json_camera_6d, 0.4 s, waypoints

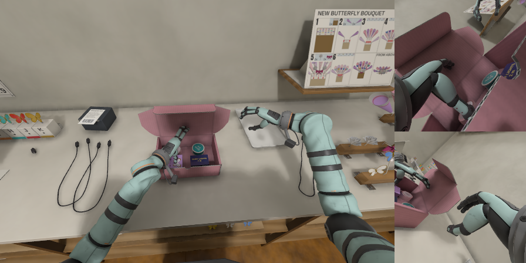R 192 -35 579, -54 30 78, -62 -77 -13, 43, tips 13 12 104, 18 67 105, 3 68 105. L -62 57 620, 29 10 95, -33 94 0, 81, tips 13 32 88, 18 -110 89, 3 -111 91. Base. Camera 1368, 1 -71 -70
{"right": {"position": [0.192, -0.035, 0.579], "rotation": [-0.566, 0.557, -0.608, -0.620, -0.773, -0.131], "gripper": 0.043, "thumb": [0.013, 0.012, 0.104], "index": [0.018, 0.067, 0.105], "middle": [0.003, 0.068, 0.105]}, "left": {"position": [-0.062, 0.057, 0.620], "rotation": [0.898, 0.317, -0.305, -0.332, 0.943, 0.003], "gripper": 0.081, "thumb": [0.013, 0.032, 0.088], "index": [0.018, -0.110, 0.089], "middle": [0.003, -0.111, 0.091]}, "base": [0.000, 0.000, 0.000]}

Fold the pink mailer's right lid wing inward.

{"right": {"position": [0.178, -0.062, 0.628], "rotation": [-0.652, 0.520, -0.552, -0.656, -0.751, 0.067], "gripper": 0.045, "thumb": [0.013, 0.011, 0.104], "index": [0.018, 0.068, 0.105], "middle": [0.003, 0.067, 0.105]}, "left": {"position": [-0.062, 0.057, 0.621], "rotation": [0.901, 0.310, -0.304, -0.319, 0.947, 0.021], "gripper": 0.081, "thumb": [0.011, 0.035, 0.085], "index": [0.018, -0.110, 0.089], "middle": [0.003, -0.112, 0.091]}, "base": [0.000, 0.000, 0.001]}
